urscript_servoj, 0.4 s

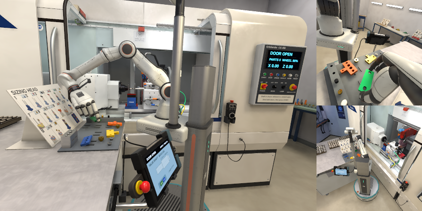R joints -36 41 81 -21 117 -164, 414 306 991, -10 -33 -94, -95 30 0, 57, tips 21 13 177, 21 118 178, 9 64 89, -14 60 79, -31 59 72. Torso joints 582. Base. Camera -393 911 1273, 49 -85 -20, -86 -51 4
servoj([-0.6212, 0.7142, 1.4145, -0.3613, 2.0445, -2.8622])
rq_move(148)
set_thumb([0.021, 0.013, 0.177])
set_index([0.021, 0.118, 0.178])
set_middle([0.009, 0.064, 0.089])
set_ring([-0.014, 0.060, 0.079])
set_little([-0.031, 0.059, 0.072])
set_torso([0.582])
set_base([0.000, 0.000, 0.0000])

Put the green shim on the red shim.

servoj([-0.5822, 0.5636, 1.4394, -0.3742, 2.0768, -2.7466])
rq_move(176)
set_thumb([0.022, 0.032, 0.176])
set_index([0.023, 0.099, 0.177])
set_ring([-0.014, 0.061, 0.079])
set_little([-0.030, 0.059, 0.073])
set_base([0.000, 0.000, -0.0002])
